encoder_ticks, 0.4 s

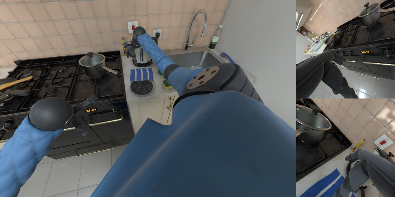R joints 40 46 2 68 30 -76 9, 563 -624 1042, 0 0 -100, 88 -47 0, 96, tips 17 -13 122, 29 106 124, 6 107 125, -18 107 121. L joints 59 -3 -69 105 18 -114 75, 424 -85 1061, 0 0 -100, -100 0 0, 96, tips 17 13 122, 29 -106 123, 6 -107 125, -18 -107 121. Torso joints 458. Camera 75 -68 1458, 35 -55 -76, -84 -54 0
2508,2573,2067,2823,2395,1182,2153,96,17,-13,122,29,106,124,6,107,125,-18,107,121,2714,2014,1266,3239,2257,756,2905,96,17,13,122,29,-106,123,6,-107,125,-18,-107,121,458

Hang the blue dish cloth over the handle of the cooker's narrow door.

2514,2555,2058,2753,2388,1246,2129,67,17,5,124,27,85,125,6,87,125,-16,87,121,2714,2015,1266,3239,2258,757,2905,96,17,13,122,29,-106,123,6,-107,125,-18,-107,121,458
